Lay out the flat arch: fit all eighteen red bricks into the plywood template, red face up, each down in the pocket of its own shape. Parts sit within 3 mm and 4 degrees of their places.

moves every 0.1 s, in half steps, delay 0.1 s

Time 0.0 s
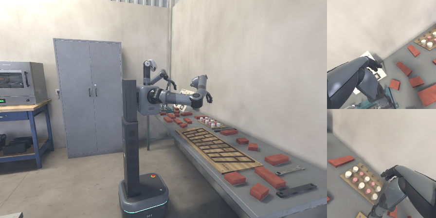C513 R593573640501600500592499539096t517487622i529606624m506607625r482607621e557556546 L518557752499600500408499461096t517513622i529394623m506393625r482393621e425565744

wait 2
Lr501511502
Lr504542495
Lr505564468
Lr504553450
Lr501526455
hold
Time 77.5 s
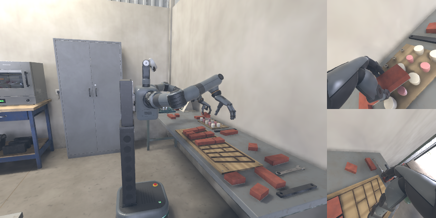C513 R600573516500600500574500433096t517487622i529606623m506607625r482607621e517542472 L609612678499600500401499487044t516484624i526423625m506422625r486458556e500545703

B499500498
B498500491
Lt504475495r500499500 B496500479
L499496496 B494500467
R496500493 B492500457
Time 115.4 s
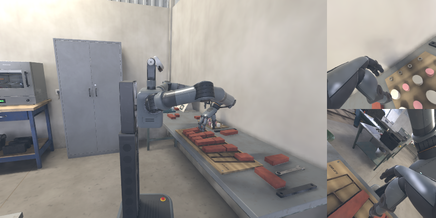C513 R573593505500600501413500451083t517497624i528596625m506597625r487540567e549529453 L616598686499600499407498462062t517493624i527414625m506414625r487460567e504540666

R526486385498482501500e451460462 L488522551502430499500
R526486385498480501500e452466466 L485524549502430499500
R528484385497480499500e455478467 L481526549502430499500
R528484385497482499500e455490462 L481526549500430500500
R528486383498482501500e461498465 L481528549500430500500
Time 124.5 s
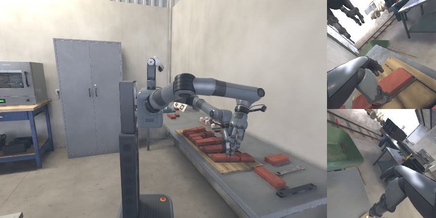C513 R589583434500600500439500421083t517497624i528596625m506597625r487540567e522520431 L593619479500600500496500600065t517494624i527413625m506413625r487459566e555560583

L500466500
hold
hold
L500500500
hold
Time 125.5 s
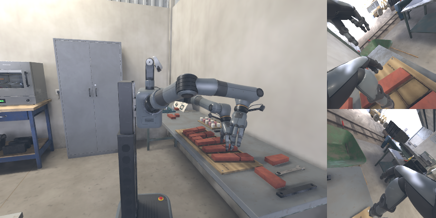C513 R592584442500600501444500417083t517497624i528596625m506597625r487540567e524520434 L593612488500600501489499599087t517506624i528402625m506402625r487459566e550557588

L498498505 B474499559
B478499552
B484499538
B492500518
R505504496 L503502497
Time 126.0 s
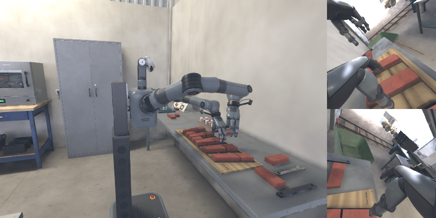C513 R596583468500600499462499408083t517497624i528596625m506597625r487540567e533520447 L589611512500600500470500596087t517506624i528402625m506402625r487459566e527557603

R502502495
hold
hold
hold
L498500501
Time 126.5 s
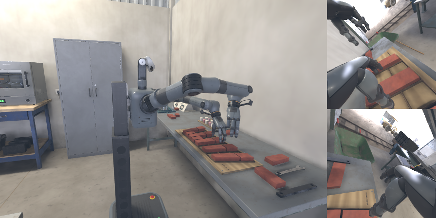C513 R596583466499600500461499408083t517497624i528596625m506597625r487540567e533520447 L589612511500600500471500596087t517506624i528402625m506402625r487459566e526557603

hold
hold
hold
L499500528500490500500
L497500560500478500500
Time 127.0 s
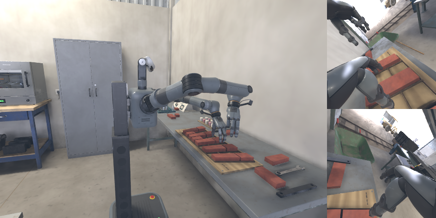C513 R596583466499600500461499408083t517497624i528596625m506597625r487540567e533520447 L589612511500600500470500595087t517505624i528402625m506401625r487459566e526557603

L499500591500468500500
L499498608500460500500
L498500619500456500500e463484603
L495500622500456500500e457486597
L495500622501454502500e452492588
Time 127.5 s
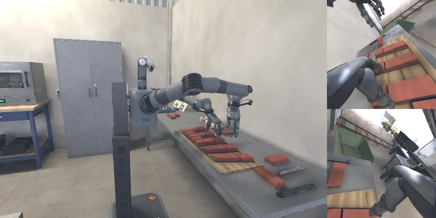C513 R597583467499600500462499408083t517497624i528596625m506597625r487540567e533520447 L589612539501600500439500579087t517505624i528402625m506401625r487459566e520555627

L495500620501454502500e447496579
L495500620500454500500e441496575
R499500498 L493500623500454500500e442498566
L491502623501454502500e442496560
L491498623501454502500
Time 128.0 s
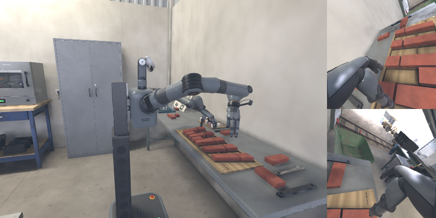C513 R596583466499600500461499408083t517497624i528596625m506597625r487540567e533520447 L587612572500600500411501546087t517505624i528402625m506401625r487459566e505554649

L487500623501454502500
R501498502 L487498623500454500500
L485502623500454500500
L483502624501452502500e443486530
L483500622501454502500e445482525
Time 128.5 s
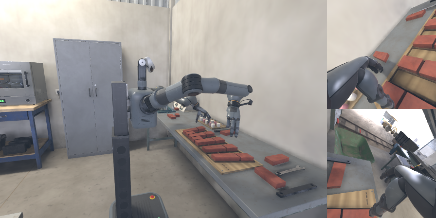C513 R597583466499600500461499408083t517497624i528596625m506597625r487540567e533520447 L584612606500600499400500503087t517505624i528402625m506401625r487459566e488552662

L480500621503454501500e446484523
L476500622502452499500e449488517
L475498618500454500500e452488514
L473500619500454500500e457486510
L470500618501454502500
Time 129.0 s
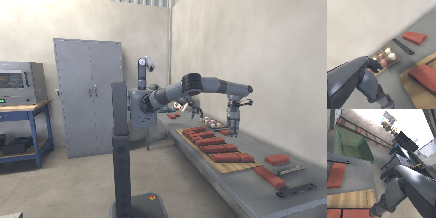C513 R596583466499600500461499408083t517497624i528596625m506597625r487540567e533520447 L577612640500600499408500460087t517505624i528402625m506401625r487459566e473548668

R500500500 L467500619501454502500
L464500616500454500500
L459500615502452499500
L455500617503452501500
L454500613501454502500
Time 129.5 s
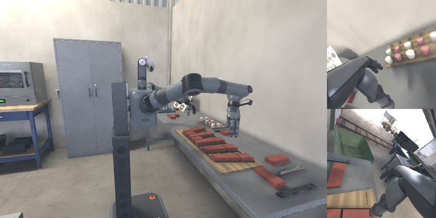C513 R596583466499600500461499408083t517497624i528596625m506597625r487540567e533520447 L567612672500600500435500424087t517505624i528402625m506401625r487459566e463545669

L451500612500454500500e479488501
L448500613500454500500e481488500
L448498613502456499500e487494500
L447502611501454502500e494500500
L449502610500454500500e504504501
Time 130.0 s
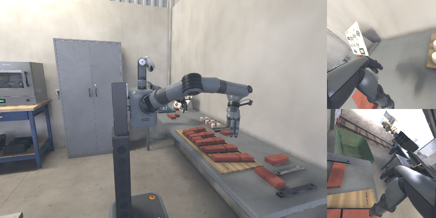C513 R596583466499600500461499408083t517497624i528596625m506597625r487540567e533520447 L553612703500600500473500404087t517505624i528402625m506401625r487459566e457543670

L450504608500456500500
L453508603501458502500
L457520591503462501500
L464536576502468499500
L478550552502480499500
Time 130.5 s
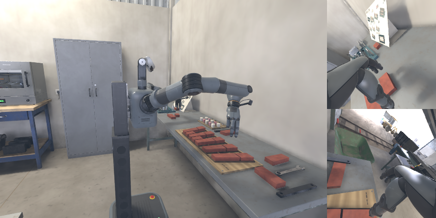C513 R596583466499600500461499408083t517497624i528596625m506597625r487540567e533520447 L540615730500600500512500401087t517505624i528402625m506401625r487459566e460546670

L488552527502490499500
L495534510
L500510500500498500500
hold
hold
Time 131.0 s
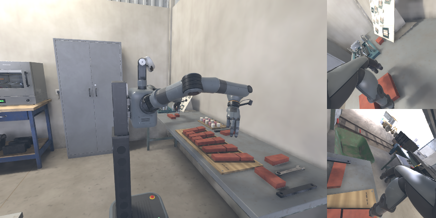C513 R597583466499600500461499408083t517497624i528596625m506597625r487540567e533520447 L538623736500600499520499402087t517505624i528402625m506401625r487459566e464552670

L500500500
hold
L497508499t500498500
L493522492503500501500t500491502i500504501m500504500r500500499
L492530490t500496500i500504500r500501500
L496530495t500492500i499509500m500509500
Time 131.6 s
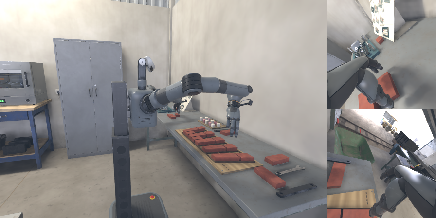C513 R597583466499600500461499408083t517497624i528596625m506597625r487540567e533520447 L537626735500600500520500402084t517503624i528402625m506402625r487459566e463552670

L498524501t500494499i499509499m500510500
L500512500t500493499i499508499m500505499
Lt500499500i500499500m500501500
Lt500491501i500502501m500503500r500499498
Lt501482501i500506501m500508500r500500497
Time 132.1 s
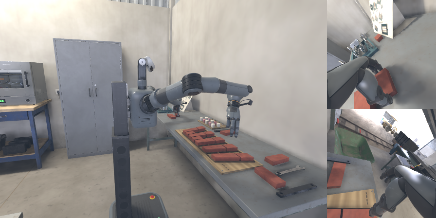C513 R596583466499600500461499408083t517497624i528596625m506597625r487540567e533520447 L537630734500600501520501402071t517497624i528410624m506410624r487460566e463554670

L502486499t501480500i499510501m500510499e498488501
L501458502t501480499i499511500m500512499r500500497e494474500
L503432490499502498500r500500497
L511420469499506498500
L522430442500512500500r500500497
